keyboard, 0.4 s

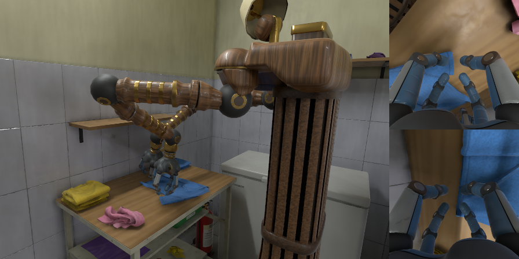R -266 526 1383, -21 90 39, 11 42 -90, 43, tips 0 -32 179, 32 0 179, 0 31 179, -31 0 179. L -149 512 1095, -17 99 1, -50 -8 -86, 41, tips 0 31 179, 30 0 178, 0 -30 178, -30 0 178. Base. Camera 592, 0 17 98, 100 -3 0

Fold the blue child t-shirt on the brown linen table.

R> a22 f2 s25 k3 q1 j2 L> d2 f4 s3 k2 q7 j5 z3
